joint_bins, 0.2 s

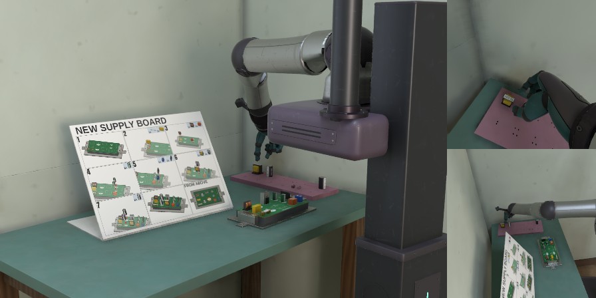R joints 2 94 -56 47 46 25 59, 726 -330 79, 30 5 -95, 15 -99 0, 20, tips 15 22 124, 16 71 125, 6 43 74, -10 40 66, -21 40 59. Torso joints 862. Base. Camera -822 1010 513, 78 -59 -20, -60 -80 0

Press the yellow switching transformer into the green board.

128 130 126 125 127 129 132 53 128 128 128 128 128 128 128 128 128 128 128 128 128 128 128 128 128 128 128
